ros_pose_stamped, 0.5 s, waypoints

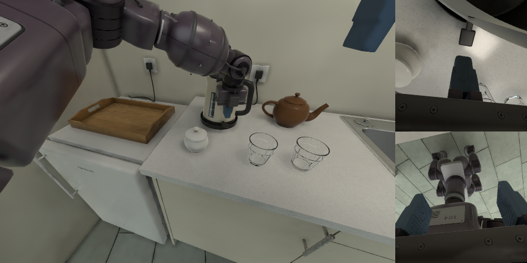R 441 -128 374, 0 0 -100, 0 -100 0, 94. L 732 61 112, 9 5 -99, 39 -92 -1, 0. Camera 243 25 382, 76 24 -60, 29 -96 0
right_pose: {position: {x: 0.4415, y: -0.1277, z: 0.3743}, orientation: {x: -1.000, y: 0.000, z: 0.001, w: 0.000}}
right_gripper: {position: 0.0940}
left_pose: {position: {x: 0.7320, y: 0.0606, z: 0.1121}, orientation: {x: -0.979, y: -0.198, z: -0.050, w: 0.016}}
left_gripper: {position: 0.0000}

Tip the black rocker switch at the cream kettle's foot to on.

right_pose: {position: {x: 0.4413, y: -0.1276, z: 0.3746}, orientation: {x: -1.000, y: 0.000, z: 0.001, w: 0.000}}
left_pose: {position: {x: 0.7447, y: 0.0575, z: 0.0530}, orientation: {x: -0.979, y: -0.197, z: -0.051, w: 0.015}}
left_gripper: {position: 0.0003}
